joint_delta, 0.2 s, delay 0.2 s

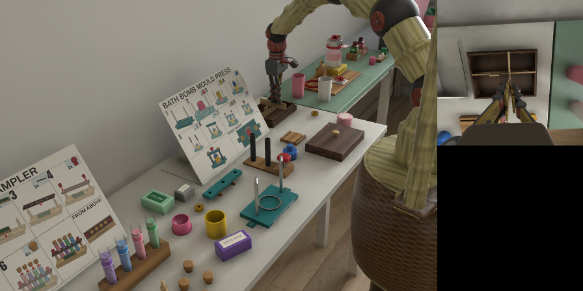R joints 18 50 17 61 0 53 -28, 747 -235 74, 0 0 -100, 16 -99 0, 3. Torso joints 244. Base. Camera -325 990 820, 66 -55 -51, -67 -74 -8

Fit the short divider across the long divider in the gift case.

R500505501498500495500497 B500500500
